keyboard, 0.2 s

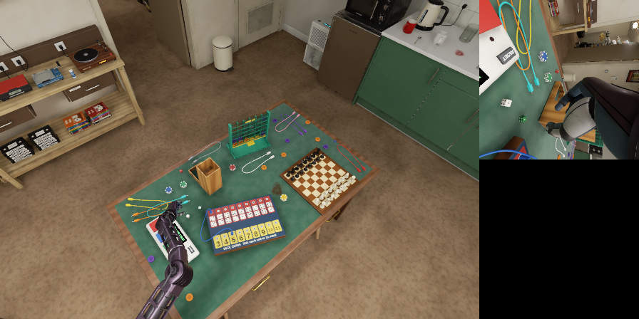R -304 1318 623, 55 78 31, -49 0 87, 12, tips 12 22 104, 13 57 105, 5 36 62, -8 34 55, -18 33 50. Base. Camera 1472, 0 81 59, 100 0 0

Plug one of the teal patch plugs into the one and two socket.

B 51 29 -1.6
